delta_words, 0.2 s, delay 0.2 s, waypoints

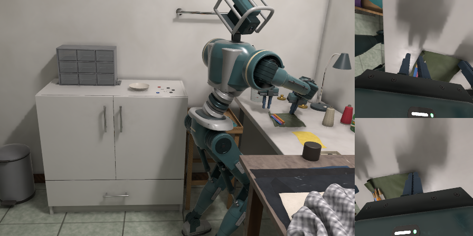R 729 637 1884, -12 96 23, 99 11 8, 2. L 563 604 1874, 0 100 -1, 100 0 7, 19. Base. Camera 1416, 1 35 94, 100 -4 0

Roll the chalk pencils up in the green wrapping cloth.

R right 0 tipaway 0 close 1 L right 9 down 3 near 1 tipaway 1 tipright 4 B500500500
